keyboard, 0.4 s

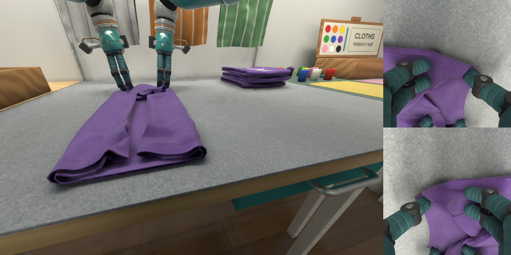R -102 88 491, -13 99 -9, 26 -5 -96, 39, tips 0 -29 145, 12 28 146, -12 28 146. L -209 87 462, 17 99 0, -26 5 96, 38, tips 0 28 146, 12 -28 146, -12 -27 147. Base. Head -15 28. Camera 887, 0 47 88, 100 0 0

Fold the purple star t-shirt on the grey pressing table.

R> d1 s4 x12 thumb 0 5 0 index 0 -4 0 middle 0 -5 0 L> d1 s4 x13 thumb 0 -6 0 index 0 3 0 middle 0 6 0
